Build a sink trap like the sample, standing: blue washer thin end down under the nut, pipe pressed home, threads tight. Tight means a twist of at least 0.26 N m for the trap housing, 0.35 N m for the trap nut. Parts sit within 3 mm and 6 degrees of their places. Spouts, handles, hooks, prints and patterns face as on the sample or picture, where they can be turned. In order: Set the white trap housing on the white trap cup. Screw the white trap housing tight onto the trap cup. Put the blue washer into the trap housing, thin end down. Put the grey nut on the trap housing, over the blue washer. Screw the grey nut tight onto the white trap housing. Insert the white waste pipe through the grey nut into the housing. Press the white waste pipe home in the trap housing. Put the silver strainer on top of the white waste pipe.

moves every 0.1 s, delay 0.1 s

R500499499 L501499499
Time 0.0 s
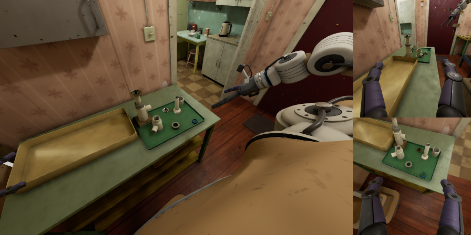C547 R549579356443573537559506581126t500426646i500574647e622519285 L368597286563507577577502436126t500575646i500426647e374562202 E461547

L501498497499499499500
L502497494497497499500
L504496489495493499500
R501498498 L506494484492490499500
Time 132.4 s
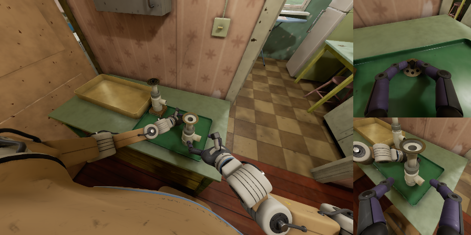C550 R523607310474556579595500532079t500452646i500547646e596593240 L510650378551550570581500441016t500516646i500483646e429598298 E521550

Lt500495500i500504500
Lt500495500i500504500
Lt500498499i500503499
Lt500495498i500508497
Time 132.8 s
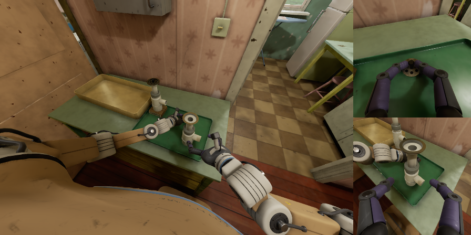C550 R523607310474556579595500532079t500452646i500547646e596593240 L510650378551550570581500441011t500512647i500485647e429598298 E521550

Lt500496497
Lt500494498i500509497
hold
hold
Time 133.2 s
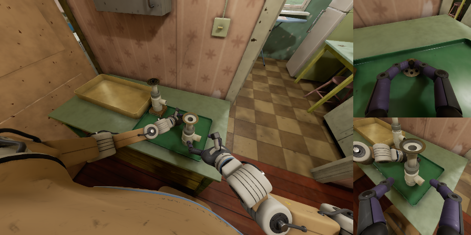C550 R523607310474556579595500532079t500452646i500547646e596593240 L510650378551550570581500441010t500512646i500486646e429598298 E521550

L500490499499503501500
L500481498498506502500
L500467496498511502500e478485516
L500457492498516503500e473479521
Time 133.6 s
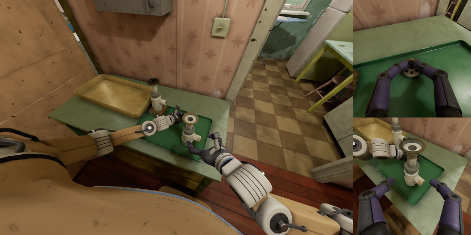C550 R523607310474556579595500532079t500452646i500547646e596593240 L511643377555552565576501435010t500512646i500486646e424595301 E521550

L500450488497519504500e473475523
L501449485497520503500e479473523
L501447483497521503500
L501449482498521502500
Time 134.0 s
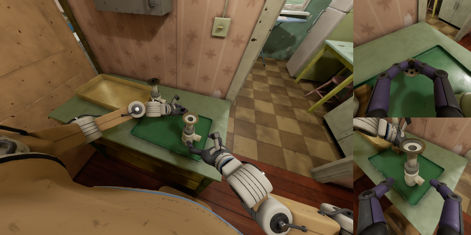C550 R523607310474556579595500532079t500452646i500547646e596593240 L511623371568557547556502417010t500512646i500486646e414584310 E521550

L501450482498521502500
L501451482498521501500
L501450481498521501500
L502452479498522500500
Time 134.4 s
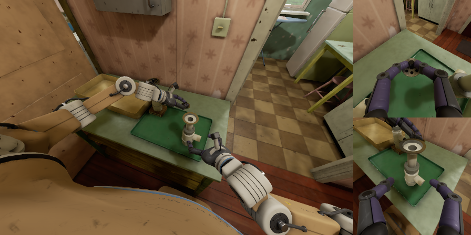C550 R523607310474556579595500532079t500452646i500547646e596593240 L511604364577559525531501405010t500512646i500486646e412573318 E521550

L502457477498521499500
L502460475498522498500
L503467471499521498500
L504476468499521497500
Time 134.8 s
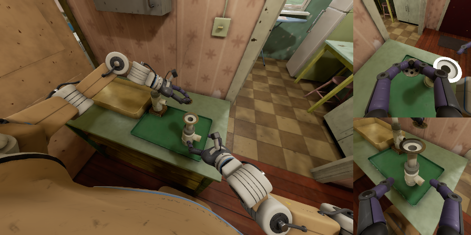C550 R523607310474556579595500532079t500452646i500547646e596593240 L512589354582558502503499400010t500512646i500486646e413564323 E521550

L504487462499521496500e502492504
L504498460499520496500
L504508463500519495500
L504514470500517495500
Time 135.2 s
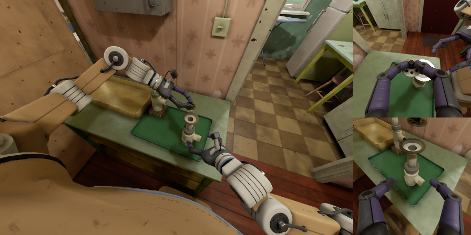C550 R523607310474556579595500532079t500452646i500547646e596593240 L513587339582553479475500403010t500512646i500486646e414563323 E521550

L502515482499512496500
L501512491499507498500
L500506496500504499500
hold
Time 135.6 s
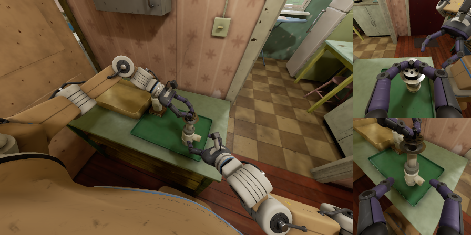C550 R523607309474556579595500532079t500452646i500547646e596593240 L514592334581550468463500407010t500512646i500486646e415566323 E521550

hold
L501498499
L501499499
L500501499500502500500
L500503498500504500500
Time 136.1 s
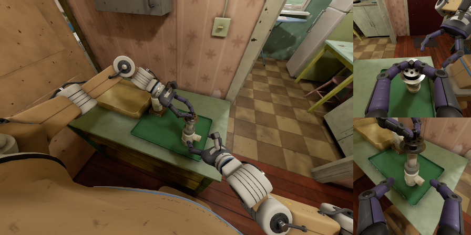C550 R523607310474556579595500532079t500452646i500547646e596593240 L514593334581550468463500407010t500512646i500486646e416565323 E521550

L500506498501504501500e504493504
L500509498501503501500e502494503
L499508499e501497501
L500505498
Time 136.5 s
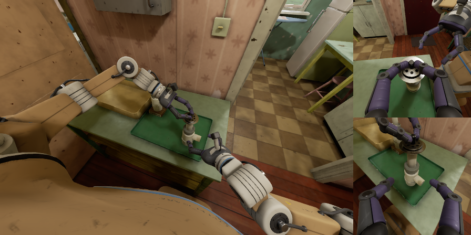C550 R523607310474556579595500532079t500452646i500547646e596593240 L513596333578550464458500409010t500512646i500486646e417563324 E521550

L500502498
hold
hold
hold
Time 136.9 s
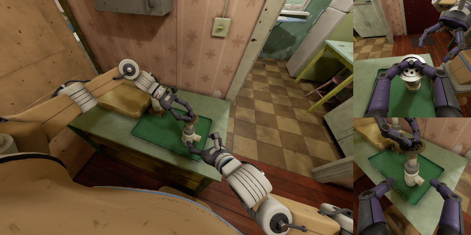C550 R523607309474556579595500532079t500452646i500547646e596593240 L513597333578550464458501409010t500512646i500486646e417564324 E521550

Lt500497499i500505499
Lt500501500i500501500
Lt500502500i500498500
Lt500504500i500496500
Lt500510500i500492500
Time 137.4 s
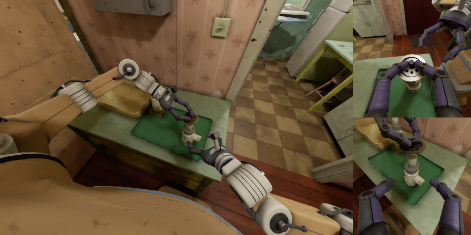C550 R523607309474556579595500532079t500452646i500547646e596593240 L513597333579550464458501409013t500514647i500484647e417564324 E521550

Lt500509500
Lt500505500i500497500
hold
L499495499500499499500
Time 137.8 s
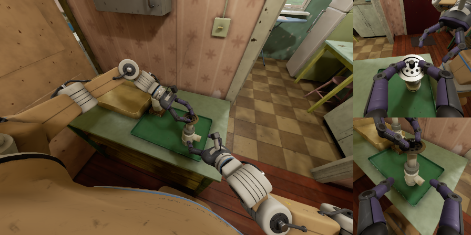C550 R523607309474556579595500532079t500452646i500547646e596593240 L513597334579550464458501409027t500522646i500478647e417564324 E521550

L496489501499498498500
L486484505499497497500
L473483511498495495500
L461487516498494494500
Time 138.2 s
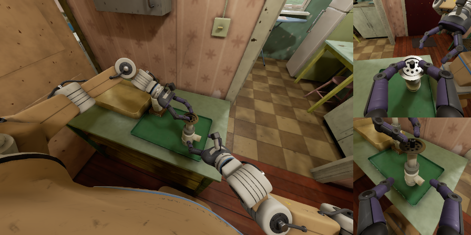C550 R523607309474556579595500532079t500452646i500547646e596593240 L509593335581548466461501408027t500522646i500478647e410563322 E521550

L453493521497493493500
L455498520498494494500
L466501515498495496500
L481500508499498498500
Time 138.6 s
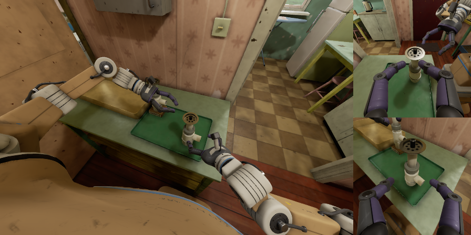C550 R523607309474556579595500532079t500452646i500547646e596594240 L492591344588539472470501405027t500522646i500478647e399562317 E521550

L493499502499499499500
hold
hold
hold
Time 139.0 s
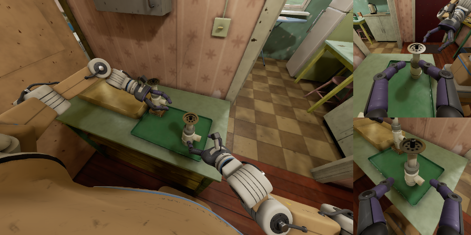C550 R523607309474556579595500532079t500452646i500547646e596594240 L489591346589537473471500404027t500522646i500478647e398562316 E521550

hold
hold
hold
hold
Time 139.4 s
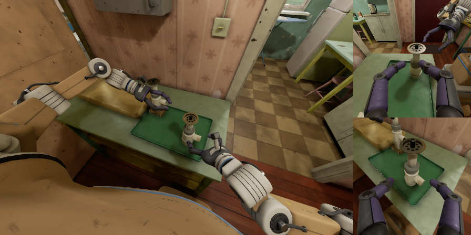C550 R523607309474556579595500532079t500452646i500547646e596593240 L489591346589538473471500404027t500522646i500478647e398562317 E521550

hold
hold
hold
hold
